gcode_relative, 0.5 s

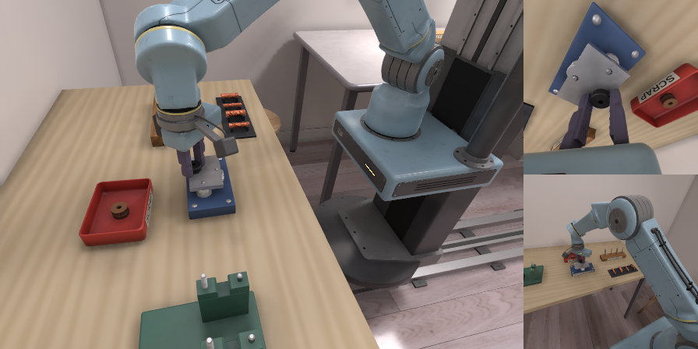R 625 235 62, 0 0 -100, 64 77 0, 24. Base. Camera 609 643 384, -20 -74 -64, -97 23 4

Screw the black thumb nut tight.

G91 G1 X4.0 Y-9.6 Z-0.2 A-0.6 B0.3 C-51.5 S12.7
